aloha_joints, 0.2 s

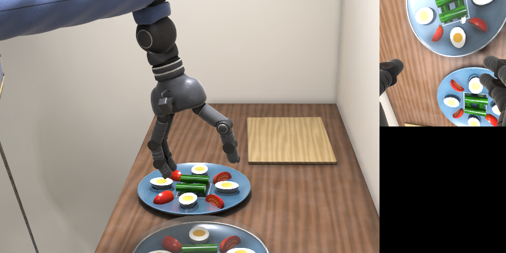R joints 125 81 -123 125 -84 -12 -17, 596 -573 1027, 25 -16 -96, -82 49 -30, 120, tips 0 -72 177, 15 70 178, -15 71 178. Torso joints 730. Base. Camera 368 -1653 1529, 18 91 -36, 98 -20 -3
[2.174, 1.418, -2.138, 2.189, -1.466, -0.207, -0.293, 0.79, 0.000, -0.072, 0.177, 0.015, 0.070, 0.178, -0.015, 0.071, 0.178, 0.730, 0.000, 0.000, 0.000]

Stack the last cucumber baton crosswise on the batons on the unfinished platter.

[2.237, 1.433, -2.203, 2.180, -1.466, -0.225, -0.324, 0.79, 0.000, -0.072, 0.177, 0.015, 0.071, 0.178, -0.015, 0.071, 0.178, 0.731, 0.000, 0.000, 0.000]
